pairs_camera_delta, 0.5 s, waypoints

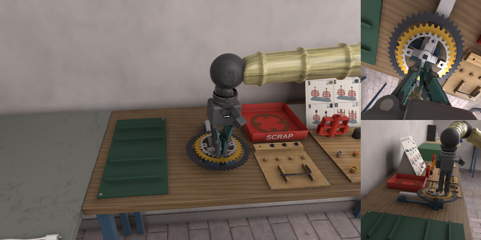R 117 73 734, 1 83 55, 99 -8 12, 8. Camera 558, -2 -84 -55

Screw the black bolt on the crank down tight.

position x=+13 y=+4 z=-4 rotation rx=+0.7 ry=+50.5 rz=+33.1 grip=-8
